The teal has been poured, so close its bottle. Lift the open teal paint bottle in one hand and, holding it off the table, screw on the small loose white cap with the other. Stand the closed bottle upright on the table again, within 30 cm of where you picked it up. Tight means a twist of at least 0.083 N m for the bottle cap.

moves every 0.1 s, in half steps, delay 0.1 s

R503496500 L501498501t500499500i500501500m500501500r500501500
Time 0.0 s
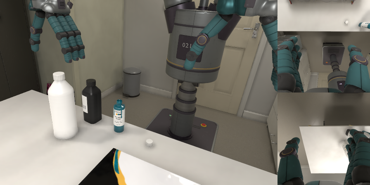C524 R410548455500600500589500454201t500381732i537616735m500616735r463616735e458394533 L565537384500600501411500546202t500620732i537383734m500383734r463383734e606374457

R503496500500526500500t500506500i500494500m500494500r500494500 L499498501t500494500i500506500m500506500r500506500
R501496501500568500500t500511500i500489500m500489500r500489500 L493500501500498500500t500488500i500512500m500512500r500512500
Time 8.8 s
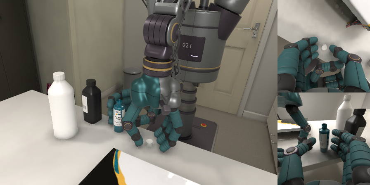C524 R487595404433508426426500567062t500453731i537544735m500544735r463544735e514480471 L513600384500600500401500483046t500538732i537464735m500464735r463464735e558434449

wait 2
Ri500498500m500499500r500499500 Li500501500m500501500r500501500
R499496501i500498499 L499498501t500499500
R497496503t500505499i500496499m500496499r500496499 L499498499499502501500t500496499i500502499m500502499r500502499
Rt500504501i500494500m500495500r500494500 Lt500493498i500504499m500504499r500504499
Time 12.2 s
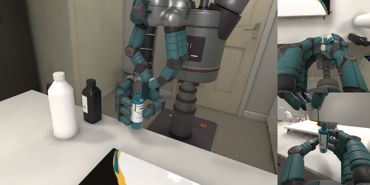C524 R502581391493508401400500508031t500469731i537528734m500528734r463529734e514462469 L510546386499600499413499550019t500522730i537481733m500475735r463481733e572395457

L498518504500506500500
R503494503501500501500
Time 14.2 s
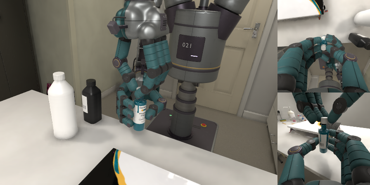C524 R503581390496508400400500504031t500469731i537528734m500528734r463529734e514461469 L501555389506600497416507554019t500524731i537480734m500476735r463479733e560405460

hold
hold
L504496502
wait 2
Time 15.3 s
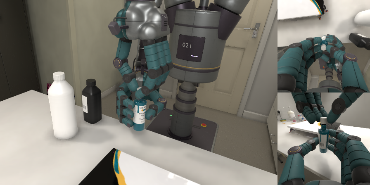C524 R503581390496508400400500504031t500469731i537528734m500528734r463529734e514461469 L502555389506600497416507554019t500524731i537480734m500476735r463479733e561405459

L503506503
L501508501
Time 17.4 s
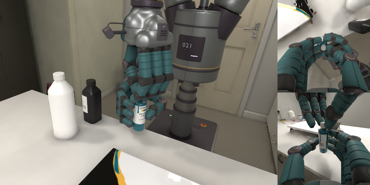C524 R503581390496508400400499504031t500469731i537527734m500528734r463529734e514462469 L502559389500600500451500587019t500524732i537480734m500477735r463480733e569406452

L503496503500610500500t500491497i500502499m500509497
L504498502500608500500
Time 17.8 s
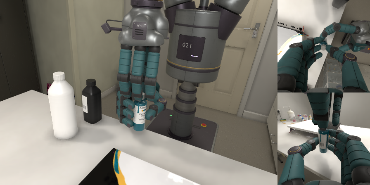C524 R503581390496509400400500504031t500469731i537527734m500528734r463529734e514461469 L502559389500600499531501595018t500523732i537482733m500476735r463482733e576407447

L504498502501608499500e530534467
L504498502500606500500
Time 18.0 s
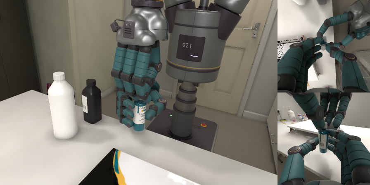C524 R503581390496509400400500504031t500469731i537528734m500528734r463529734e514461469 L502559389500600500567500574018t500523732i537483733m500476735r463482733e579409444

L504498502500604500500
L504498502500602500500
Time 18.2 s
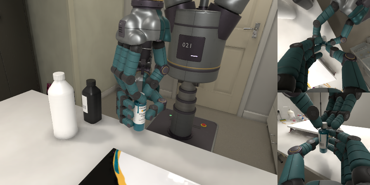C524 R503581390496509400400500504031t500469731i537528734m500528734r463528734e514461469 L502559389500600500591500541018t500523732i537483733m500476735r463483733e583411441

L503498500500602500500
L503498500500604500500
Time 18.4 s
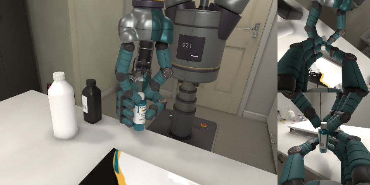C524 R503581390496509400400500504031t500469731i537528734m500528734r463528734e514461469 L503559389500600500600500503018t500522732i537483733m500476735r463483733e585413439

L503498500499604499500e521538475
L503498500499602499500
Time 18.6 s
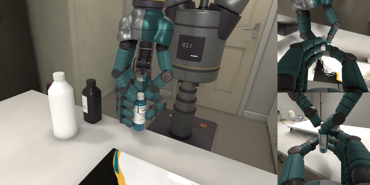C524 R503581390496509400400500504031t500469731i537528734m500528734r463529734e514461469 L503559389500600500593500464018t500522731i537483733m500476735r463483733e588415436

L503498500500600500500i500501500m500511496r500501500
L501498501500598500500e521542478
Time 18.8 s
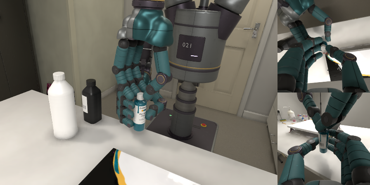C524 R503581390496508400400500504031t500469731i537527734m500528734r463529734e514461469 L503559389500600500573500431018t500522731i537483733m500476735r463483733e591418434

L500498500499598501500
L500498500499598501500
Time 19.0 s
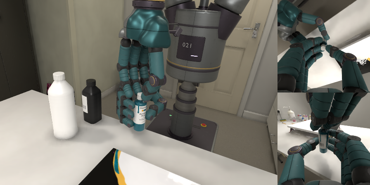C524 R503581390496508400400500504031t500469731i537527734m500528734r463529734e514462469 L503559389500600500542500409018t500522731i537484733m500476735r463483733e594421432

L500498500500598500500
L501498501499588499500
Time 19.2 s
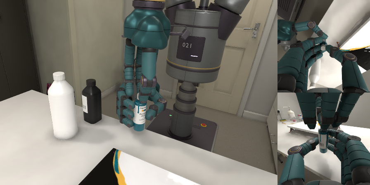C524 R503581390496508400400500504031t500469731i537527734m500528734r463529734e514462469 L503559389500600500506500400018t500522731i537484733m500476735r463484733e596424430

L501498501499552501500
L500498503499516501500
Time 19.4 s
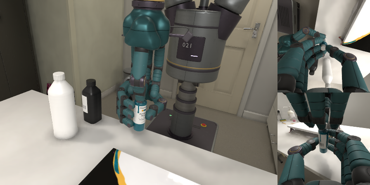C524 R503581390496508400400499504031t500469731i537527734m500528734r463529734e514462469 L503559388500600500471501404018t500522731i537484733m500476735r463484733e597426429

hold
L501496501t500493498i500499500m500510497r500499500
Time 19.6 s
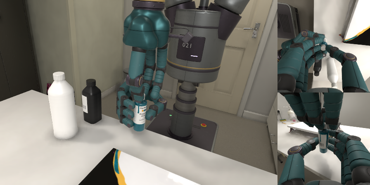C524 R503581390496508400400499504031t500469731i537527734m500528734r463529734e514462469 L503559388500600500464500407018t500522731i537484733m500476735r463484733e597426429

Lt500496499m500507498
L500498506500500500500t500499499m500502499
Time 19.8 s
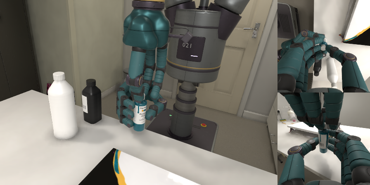C524 R503581390496508400400499504031t500469731i537527734m500528734r463529734e514462469 L503559388500600500464500407018t500522732i537484733m500476735r463483733e597426429

L500498508t500500499m500499500
Lt500501500i500499500m500499500r500499500
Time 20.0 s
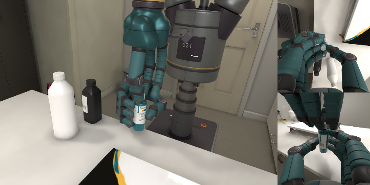C524 R503581390496508400400499504031t500469731i537527734m500528734r463529734e514462469 L503559389500600500464500407020t500523732i537483733m500476735r463483733e597426429

L500496506t500501500i500498500m500498500r500498500
Lt500502500i500497500m500497500r500497500
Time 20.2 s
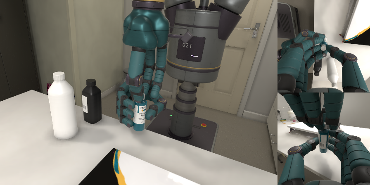C524 R503581390496508400400499504031t500469731i537527734m500528734r463529734e514462469 L503559389500600500464500407022t500524732i537483733m500475735r463482733e597426429

Lt500504500i500496500m500496500r500496500
Lm500498500
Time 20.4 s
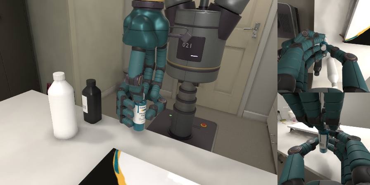C524 R503581390496508400400500504031t500469731i537527734m500528734r463529734e514462469 L502559389500600500464500407025t500526732i537481733m500473735r463481733e597426429

Lt500503499m500501500
Lt500501500m500501500
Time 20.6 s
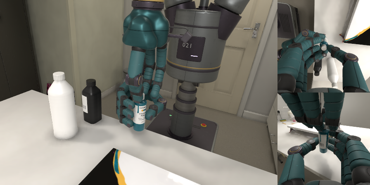C524 R503581390496508400400500504031t500469731i537527734m500528734r463529734e514462469 L502559389500600500464500407028t500528732i537479733m500471735r463479733e597426429

L501496501500490500500t500503500i500495501m500499500r500496501
L500498503500454500500t500504500i500492501m500496500r500493501e465478518
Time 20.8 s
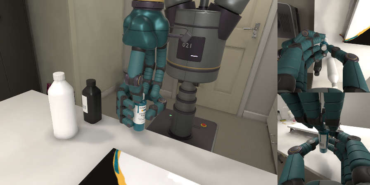C524 R503581390496508400400500504031t500469731i537527734m500528734r463529734e514462469 L502559389500600500465500406028t500529731i537479733m500472735r463478733e597426429

L499496501500418500500t500504500i500492501r500493501e452462531
L496492501500400500500t500503500m500498500r500495501
